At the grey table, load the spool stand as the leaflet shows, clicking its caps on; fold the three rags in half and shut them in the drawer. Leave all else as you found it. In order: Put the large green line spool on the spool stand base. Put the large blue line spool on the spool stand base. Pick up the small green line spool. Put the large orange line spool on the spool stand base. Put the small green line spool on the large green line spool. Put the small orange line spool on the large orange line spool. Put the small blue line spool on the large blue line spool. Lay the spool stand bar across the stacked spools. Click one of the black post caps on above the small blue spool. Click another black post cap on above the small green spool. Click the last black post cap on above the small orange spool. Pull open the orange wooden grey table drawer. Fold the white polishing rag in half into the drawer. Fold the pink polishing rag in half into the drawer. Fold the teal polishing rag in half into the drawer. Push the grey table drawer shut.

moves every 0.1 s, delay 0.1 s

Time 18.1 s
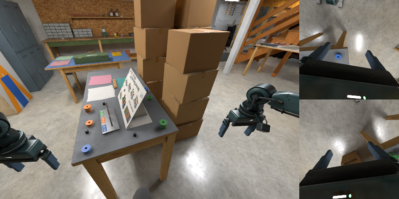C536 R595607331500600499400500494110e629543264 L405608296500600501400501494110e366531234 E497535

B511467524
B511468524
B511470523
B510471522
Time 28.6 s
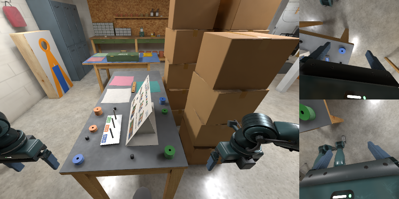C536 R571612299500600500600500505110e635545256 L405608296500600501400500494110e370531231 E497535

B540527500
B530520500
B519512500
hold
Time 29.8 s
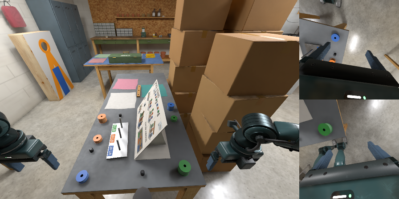C536 R571612299500600500600500505110e633545259 L405607296500600501400500494110e368531233 E497535

B506504500
B507505500
B508505500
B508505500
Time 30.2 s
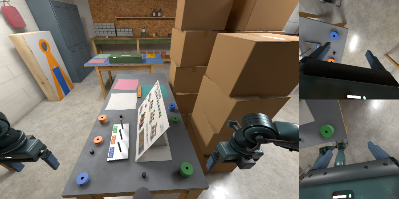C536 R571612299500600500600500505110e633545259 L405607296500600501400500494110e368531233 E497535

B508505500
B509506500
B509506500
B509507500
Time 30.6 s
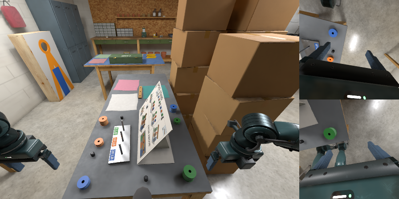C536 R571612299500600500600500505110e633545259 L405608296500600501400500494110e368531233 E497535

B509507500
B510506500
B510506500
B510506500
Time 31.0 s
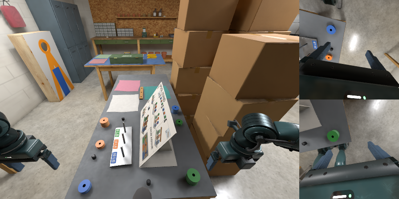C536 R571612299500600500600500505110e634545258 L405608296500600501400501494110e368531233 E497535

B509506500
B509506500
B508506500
B508506500
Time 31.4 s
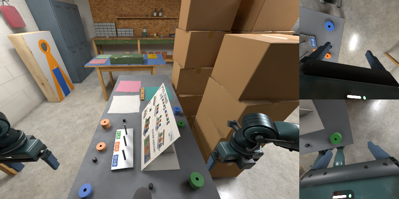C536 R571612299500600500600500505110e634545258 L405607296500600501400500494110e368531233 E497535

B508505500
B508505500
B507504500
B506504500
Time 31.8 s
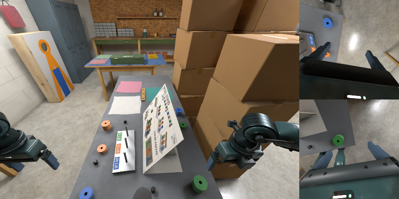C536 R571612299500600500600500505110e633545258 L405608296500600501400500494110e368531233 E497535

B505504500
B505503500
B504503500
B504502500
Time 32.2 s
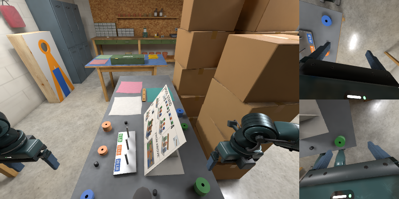C536 R571612299500600500600500505110e633545258 L405608296500600501400501494110e368531233 E497535

hold
B502501500
hold
hold
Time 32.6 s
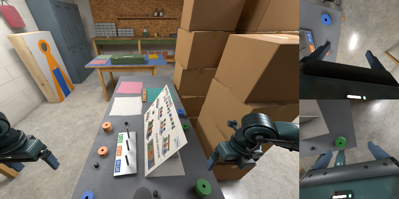C536 R571612299500600500600500505110e633545259 L405607296500600501400500494110e368531233 E497535

hold
hold
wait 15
R495509497500499500496
R490519495500499500492
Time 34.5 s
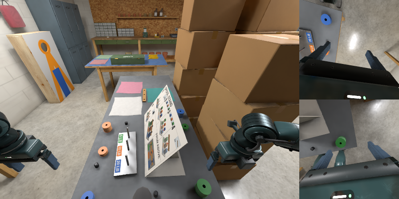C536 R570614299500600500600500506106e633546259 L405607296500600501400500494110e368531233 E497535

R486527493500499500500
R485530493500499500495
R484531492500498500500
R485530492500498500496
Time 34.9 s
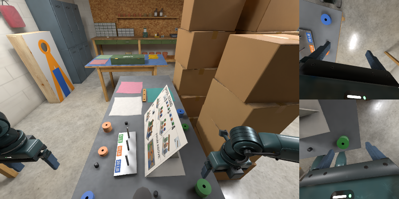C536 R564626295501600500600500508097e630550266 L405607296500600501400500494110e368531233 E497535

R486527493
R488523494500499501500
R492514496
hold
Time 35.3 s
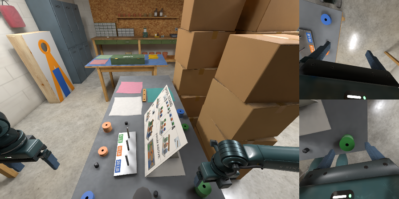C536 R560635293500600500600500509093e627555270 L405607296500600501400500494110e368531233 E497535

hold
hold
R500507500500500500497
R499515499500500500496
R499521498500500499496
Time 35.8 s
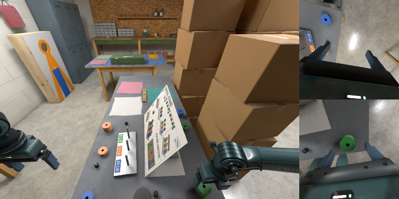C536 R559637293500600500600500509089e627557271 L405607296500600501400500494110e368531233 E497535

R499523498e495508507
R499522499501500500497e495507506
R500518499
R500511499
